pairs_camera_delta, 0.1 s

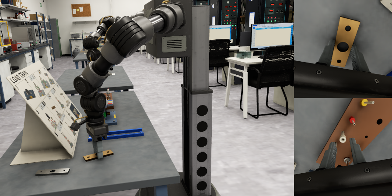R -330 -73 1791, 4 97 25, 58 -23 78, 30. L -190 215 1061, 4 97 25, -47 -20 86, 36. Base. Camera 1242, -5 -97 -25

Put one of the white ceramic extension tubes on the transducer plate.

R: position x=+0 y=+0 z=+0 | L: position x=+0 y=+0 z=+0 rotation rx=+0.0 ry=-0.1 rz=-0.1 grip=-36 | base forward=+0 left=+0 turn_left=+0.0
